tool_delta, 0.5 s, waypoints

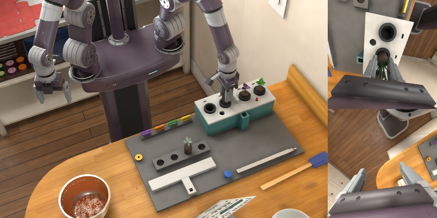R -470 1258 1100, 0 100 0, 100 0 -4, 94. L 186 1363 1184, 2 100 -3, -39 4 92, 31. Base. Camera 1519, -4 77 64, 100 5 0

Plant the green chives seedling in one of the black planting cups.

R499500500 L500501525500500500497 B500500500
